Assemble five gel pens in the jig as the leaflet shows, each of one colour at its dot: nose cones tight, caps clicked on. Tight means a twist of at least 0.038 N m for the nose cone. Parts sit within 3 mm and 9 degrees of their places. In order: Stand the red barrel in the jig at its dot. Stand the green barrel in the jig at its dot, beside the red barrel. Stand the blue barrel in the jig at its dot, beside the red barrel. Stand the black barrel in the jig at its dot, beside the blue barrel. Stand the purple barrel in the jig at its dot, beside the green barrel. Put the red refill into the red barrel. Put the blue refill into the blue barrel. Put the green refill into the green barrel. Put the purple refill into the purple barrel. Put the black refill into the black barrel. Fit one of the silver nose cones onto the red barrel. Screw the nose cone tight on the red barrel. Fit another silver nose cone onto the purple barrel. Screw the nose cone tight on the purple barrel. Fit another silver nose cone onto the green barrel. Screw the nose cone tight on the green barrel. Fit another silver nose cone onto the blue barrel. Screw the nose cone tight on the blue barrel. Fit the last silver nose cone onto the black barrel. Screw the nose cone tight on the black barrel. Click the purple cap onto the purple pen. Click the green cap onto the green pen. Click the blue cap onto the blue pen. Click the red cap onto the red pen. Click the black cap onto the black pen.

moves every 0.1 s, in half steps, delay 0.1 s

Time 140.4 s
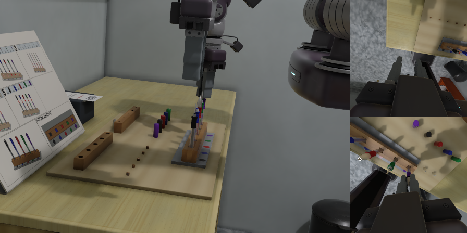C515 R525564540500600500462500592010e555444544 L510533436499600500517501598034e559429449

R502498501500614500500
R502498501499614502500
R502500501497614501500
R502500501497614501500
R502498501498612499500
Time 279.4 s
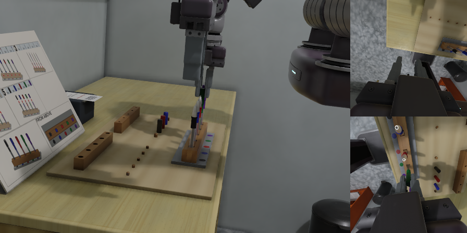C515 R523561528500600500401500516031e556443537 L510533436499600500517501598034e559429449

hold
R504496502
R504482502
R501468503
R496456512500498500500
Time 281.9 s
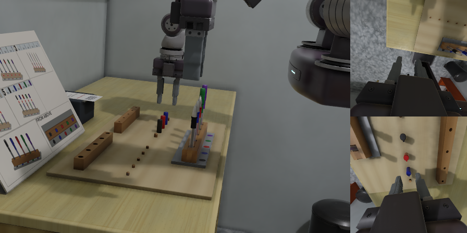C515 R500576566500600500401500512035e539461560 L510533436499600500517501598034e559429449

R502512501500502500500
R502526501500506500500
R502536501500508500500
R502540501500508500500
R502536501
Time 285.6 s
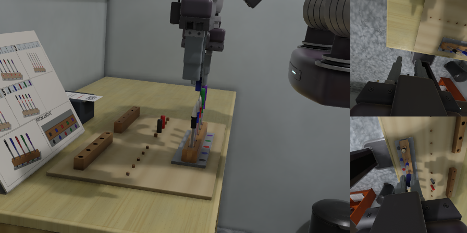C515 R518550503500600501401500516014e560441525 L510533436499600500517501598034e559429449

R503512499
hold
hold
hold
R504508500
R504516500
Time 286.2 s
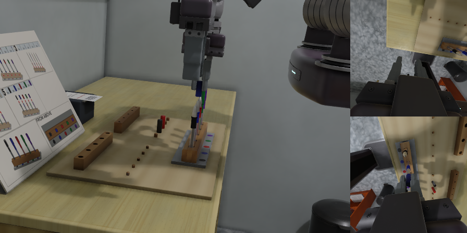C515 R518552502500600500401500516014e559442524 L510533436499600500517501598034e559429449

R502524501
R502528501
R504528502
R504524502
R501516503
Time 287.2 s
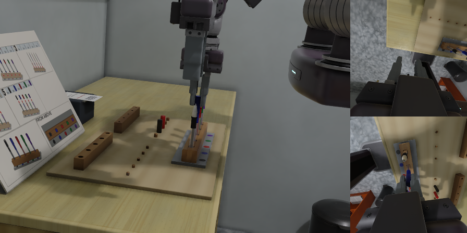C515 R518561502500600500401500516014e555448522 L510532436499600500517501598034e559429449

R504504502
R504500502500500500520
R504498502
hold
hold
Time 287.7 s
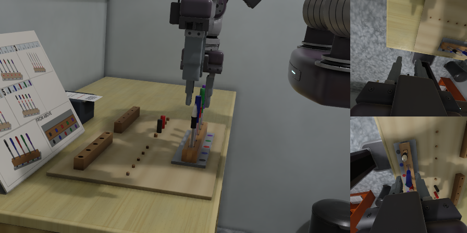C515 R518561502500600501401500516034e555448522 L509533436500600500517500598034e559429449

R504496502
R503482504
R501466503
R500452509
R497448519
R489462539500498500500
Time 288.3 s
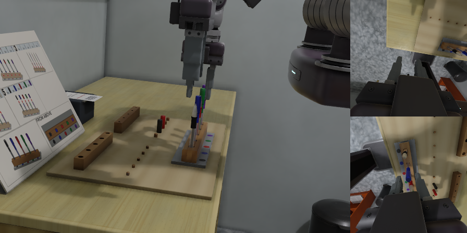C515 R518554503500600500401500516034e559442525 L510533436500600500517500598034e559429449

R479484559
R472510578
R467528591500498500500
R464540596
R464544596502498501500
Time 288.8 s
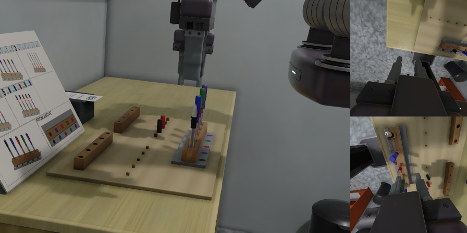C515 R511554521501600499401501515034e553444536 L510533436499600500517500598034e559429449

R466546597502498501500
R467546595502498501500
R465546594
R468546589502498501500
R474548572
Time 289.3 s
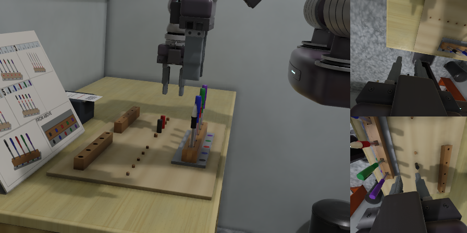C515 R502566546501600499401501513034e542454549 L510533436499600500517500598034e559429449

R483548552
R492540529
R498528513501498503500
R501514503
hold
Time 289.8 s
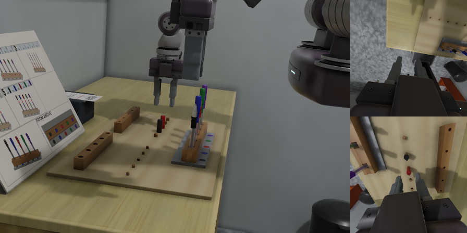C515 R498576555501600499401501512034e538462553 L510533436499600500517501598034e559429449

hold
hold
R500512500502504501500
R500526500500506500500
R503536499500506500500
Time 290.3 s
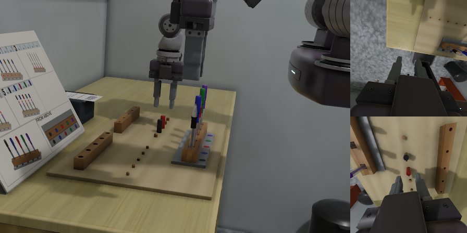C515 R498578555500600500401500513034e537464553 L510533436499600500517501598034e559429449

R502538501500506500500
R502536501
R502528501
R503518499
R503512499
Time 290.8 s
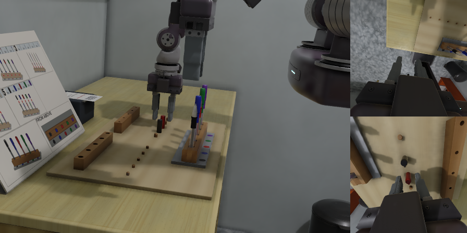C515 R498587555501600500401501517034e534470553 L510533436499600500517501598034e559429449

hold
hold
R502498501499502502466
R502498501
R502498501500500500500
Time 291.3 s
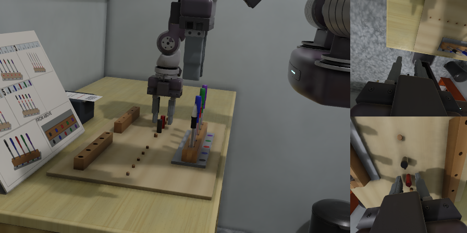C515 R498589555500600499402500517013e534471553 L510533436499600500517501598034e559429449

hold
hold
hold
R502484501
R502464501
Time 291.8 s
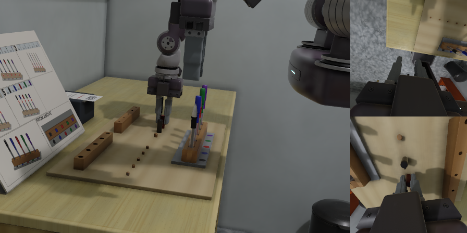C515 R498588555500600500401501517014e534470553 L510533436500600500517501598034e559429449

R503440499
R505424498
R510420489
R516424477
R524430458
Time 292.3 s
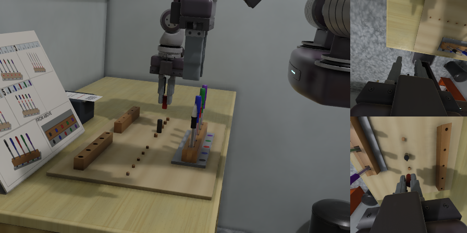C515 R500570553500600500401500517014e541456551 L510533436500600499517501598034e559429449

R533436445
R542444432
R546450423
R549454417
R549456417
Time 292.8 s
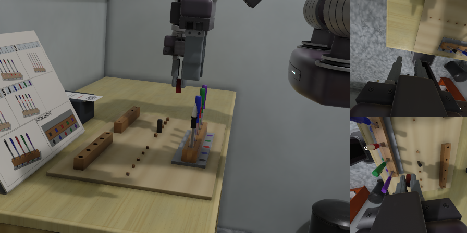C515 R510555535500600501401500517014e553443541 L510533436500600499517501598034e559429449

R548460419
R546464423
R539480437
R529500452
R517512471
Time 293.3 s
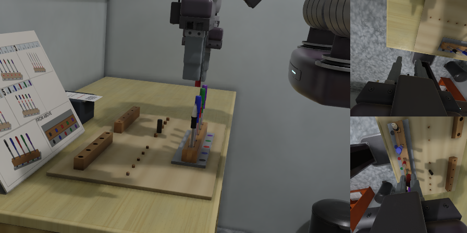C515 R520549517500600501401500517014e561438533 L510533436500600500517501598034e559429449

R509516487
R504510497
hold
hold
hold
R504508500
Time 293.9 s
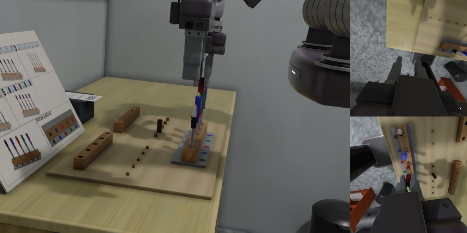C515 R520551515500600500401500517014e560439532 L510533436499600500517501598034e559429449

R504518500
R502526501
R502528501
R502526501
R504522502
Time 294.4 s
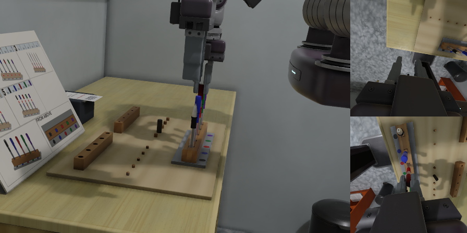C515 R521557515501600500401501517014e557443530 L510533436499600500517501598034e559429449

R504516502
R502514501
R502510501
R504510502
R503510504500498500500
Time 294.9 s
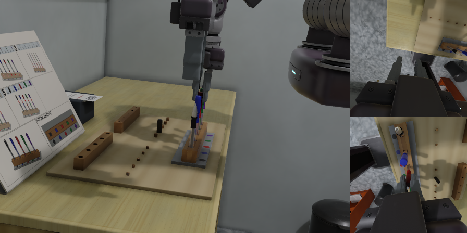C515 R521561515500600500401500517014e555445529 L510533436499600500517501598034e559429449

hold
R502508501500500500500
R504508502
hold
hold
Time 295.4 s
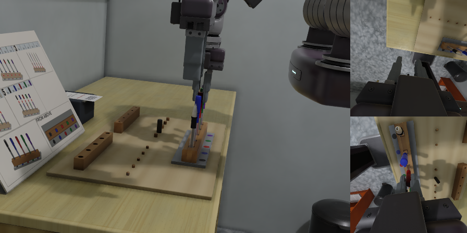C515 R521561515500600500401500516014e556445529 L510533436499600500517501598034e559429449

hold
hold
R501504503
R501500503500500500520
R502498501
hold
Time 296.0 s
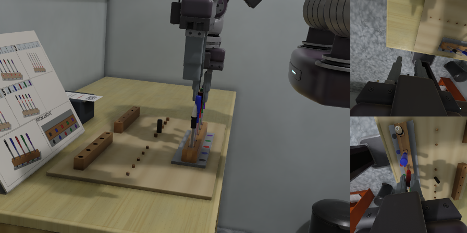C515 R521561515500600500401500516014e556445529 L510533436499600500517501598034e559429449

hold
hold
hold
R502496501
R501482503
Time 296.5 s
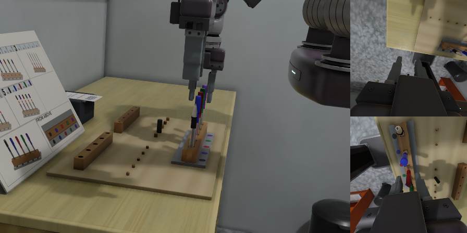C515 R521561515500600500401500516034e556445529 L510533436499600500517501598034e559429449

R500464504
R493454514
R482454527500498500500
R466470545
R450490562
